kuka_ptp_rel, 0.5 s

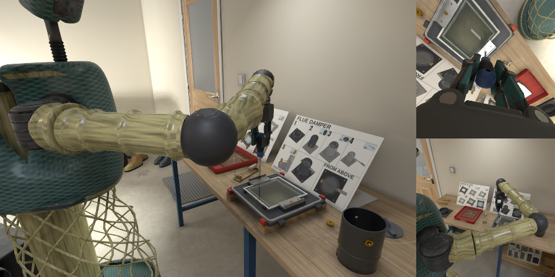R joints 90 30 96 97 -88 -96 -164, 758 -30 240, -1 1 -100, -77 64 1, 31. Torso joints 662. Base. Camera 518 -896 568, 3 94 -33, 100 -6 -6

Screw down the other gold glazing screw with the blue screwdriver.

PTP_REL {A1 -0.01, A2 -0.13, A3 0.03, A4 0.13, A5 -0.39, A6 -0.05, A7 21.26}
GRIP(21.8)
